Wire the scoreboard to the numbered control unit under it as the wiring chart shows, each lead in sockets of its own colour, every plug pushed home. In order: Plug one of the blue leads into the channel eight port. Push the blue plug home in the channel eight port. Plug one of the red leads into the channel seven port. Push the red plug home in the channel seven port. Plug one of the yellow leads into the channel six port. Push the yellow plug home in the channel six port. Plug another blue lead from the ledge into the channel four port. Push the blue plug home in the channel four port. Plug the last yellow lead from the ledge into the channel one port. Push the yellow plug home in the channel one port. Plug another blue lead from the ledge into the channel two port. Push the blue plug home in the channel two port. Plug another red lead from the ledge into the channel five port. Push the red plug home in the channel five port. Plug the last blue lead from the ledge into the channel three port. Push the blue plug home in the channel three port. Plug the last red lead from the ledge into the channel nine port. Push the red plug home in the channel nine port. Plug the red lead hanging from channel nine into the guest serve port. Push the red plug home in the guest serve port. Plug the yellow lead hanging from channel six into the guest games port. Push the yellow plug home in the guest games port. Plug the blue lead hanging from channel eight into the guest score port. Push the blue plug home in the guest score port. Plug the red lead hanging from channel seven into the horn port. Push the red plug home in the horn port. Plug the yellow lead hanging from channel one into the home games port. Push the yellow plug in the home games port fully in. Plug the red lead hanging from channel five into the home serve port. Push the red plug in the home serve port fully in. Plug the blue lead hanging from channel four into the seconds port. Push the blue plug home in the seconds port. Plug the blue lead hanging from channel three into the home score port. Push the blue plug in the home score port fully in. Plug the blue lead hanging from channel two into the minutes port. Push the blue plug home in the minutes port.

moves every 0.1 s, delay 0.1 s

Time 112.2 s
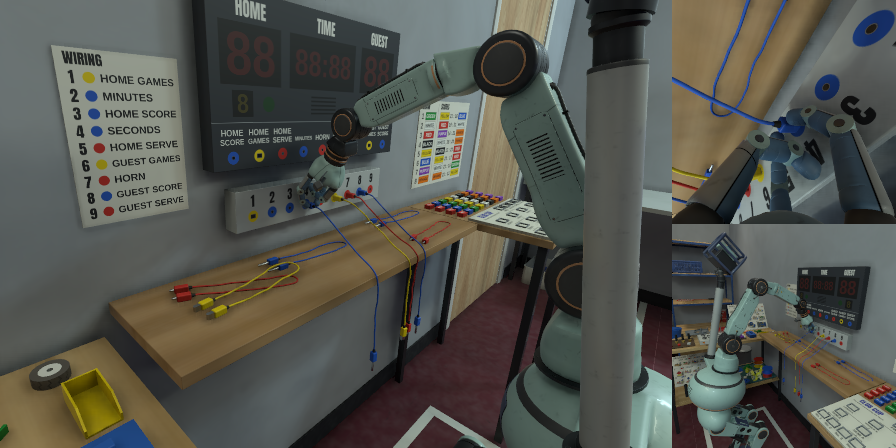C519 R487573494464587533436451559028t500527599i516505643m478502645e573488422

Ri508502502m500504501
Rt500501502i501499500m502506501
Ri496500499m502507501
Rt500500501i496501499m501505500
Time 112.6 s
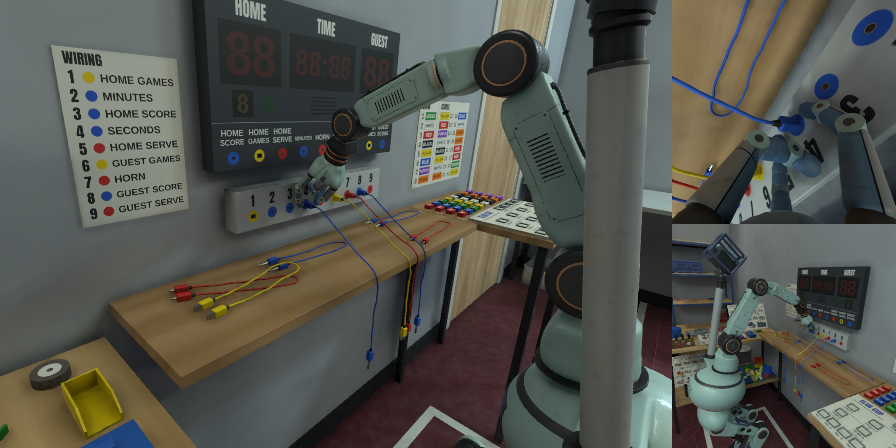C519 R487573494464587533436451559040t500528601i527512648m475507646e573488422

Rm501503500
Rm500502500
hold
Rm500501500
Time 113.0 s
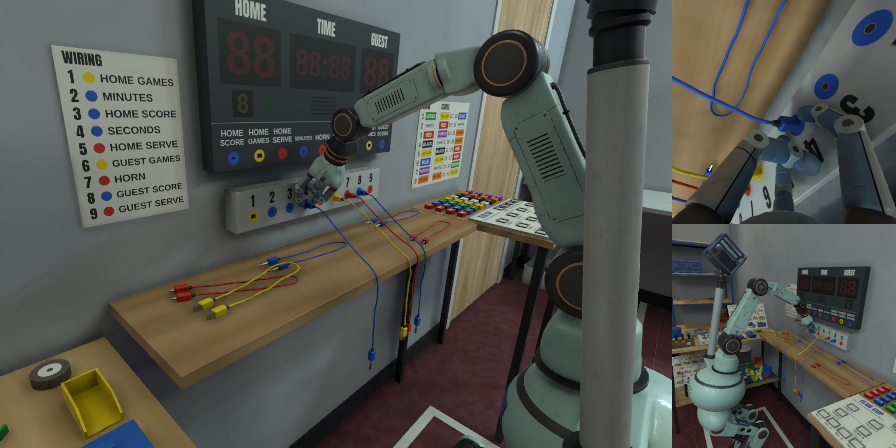C519 R487573494463587533436451559038t500528602i524513647m477512646e573488422

hold
hold
R501497499
R501494496500499499500
R499492489499495498500
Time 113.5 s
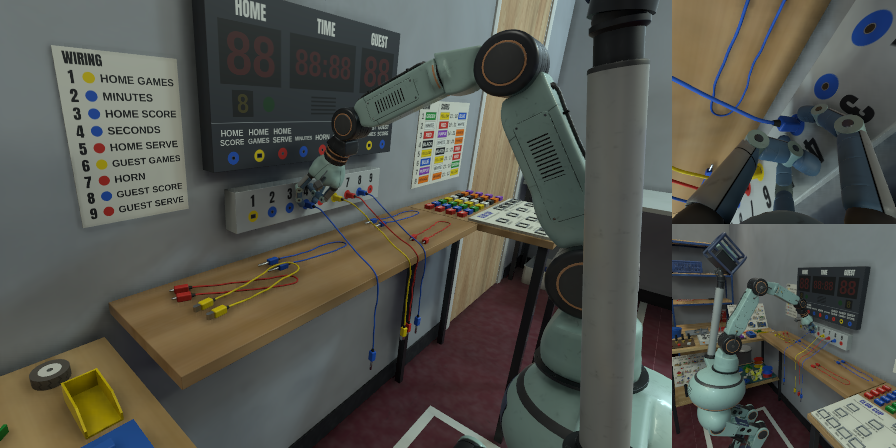C519 R487573494464587533436451559038t500529602i524513647m477513646e573488422

R497494481499490498500
R493498471498484497500
R489501463497479495500
R483505456497474495500
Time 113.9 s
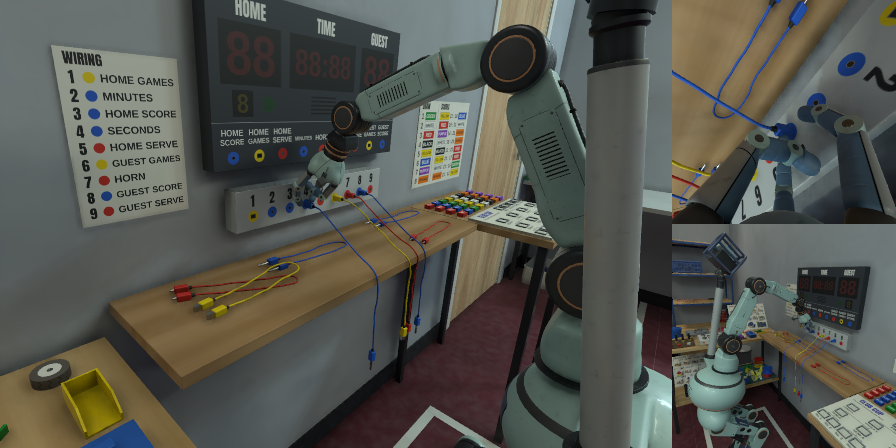C519 R485570486462589526426454550038t500528602i524513647m477513646e575486420

R479509452497471496500
R475511451496469497500
R473512453496469498500
R472513455496469500500
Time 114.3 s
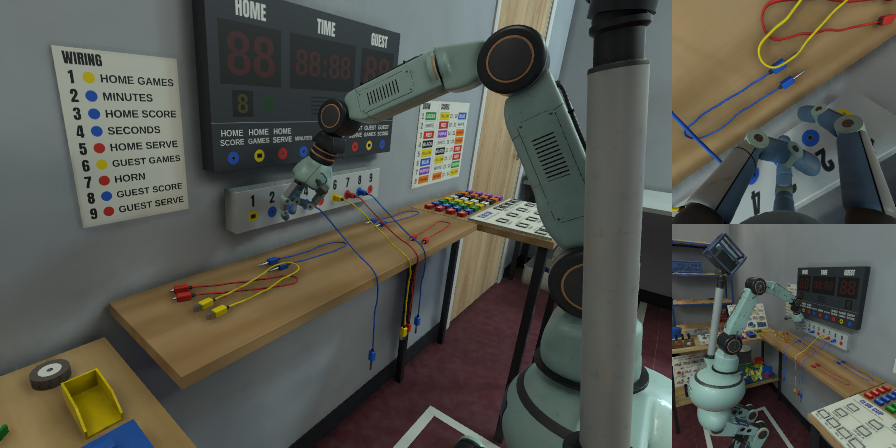C519 R476573465461592506410461517039t500529602i524513647m477513646e571488419

R471513456496468502500
R470513457496469504500
R469514457495469506500
R469515458495469507500
